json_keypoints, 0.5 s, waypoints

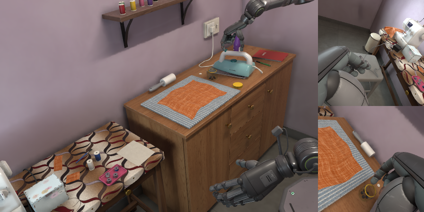R 474 -565 237, 0 0 -100, 95 -30 0, 56, tips 18 3 148, 18 101 149, 8 52 88, -12 48 79, -26 46 71. L 665 339 167, 54 -62 -57, -70 -71 11, 114, tips 18 13 147, 25 -124 148, 5 -124 149, -15 -125 145, -33 -123 122. Camera 794 963 831, 8 -85 -52, -99 -2 -11
{"right": {"points": [474.2, -565.9, 357.1, 438.0, -553.8, 237.3, 509.9, -576.8, 237.0], "thumb": [18.2, 3.0, 148.3], "index": [18.2, 101.0, 148.6], "middle": [7.5, 51.6, 88.3], "ring": [-12.0, 47.9, 78.6], "little": [-25.7, 46.3, 71.2]}, "left": {"points": [599.5, 413.5, 235.2, 617.8, 291.5, 174.6, 711.2, 386.7, 159.7], "thumb": [17.9, 12.6, 147.0], "index": [25.1, -124.1, 148.4], "middle": [4.8, -124.5, 149.1], "ring": [-14.9, -125.3, 144.6], "little": [-33.4, -123.0, 122.4]}}

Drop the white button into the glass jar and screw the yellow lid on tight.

{"right": {"points": [529.2, -632.1, 308.2, 511.3, -617.4, 188.1, 547.9, -647.5, 188.4], "thumb": [19.4, 23.0, 127.7], "index": [20.6, 81.1, 129.7], "middle": [7.6, 51.5, 88.2], "little": [-25.3, 46.3, 71.0]}, "left": {"points": [599.6, 414.4, 234.6, 617.9, 292.2, 174.2, 711.4, 387.4, 159.3]}}
